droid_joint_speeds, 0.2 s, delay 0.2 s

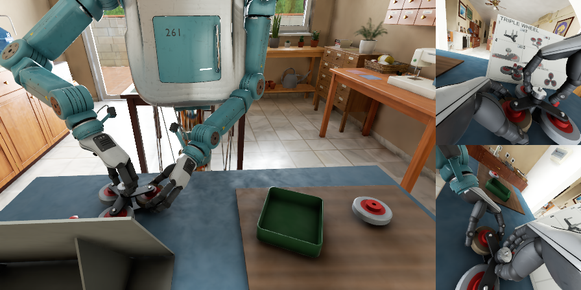R joints 30 49 -55 104 49 -45 2, 421 -189 76, -1 0 -100, 72 70 -1, 38, tips 15 21 124, 24 73 125, 7 73 126. L joints 9 -3 -42 71 -4 -14 73, 410 -126 28, 10 -82 -57, -99 -12 0, 73, tips 15 1 126, 24 -86 126, 6 -88 125. Torso joints 415. Base. Camera 904 -17 437, -87 12 -48, 14 99 -1

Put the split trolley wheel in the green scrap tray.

[-0.40, -0.76, 0.36, 0.14, -1.45, -1.30, 1.60, 0.61, 0.000, 0.000, 0.000, 0.000, 0.000, 0.000, 0.000, 0.000, 0.000, 0.00, 0.00, 0.00, 0.00, 0.00, 0.00, 0.00, 0.39, 0.007, -0.001, -0.004, 0.000, 0.000, 0.000, 0.000, 0.000, 0.000, 0.000, 0.000, 0.000, 0.00]
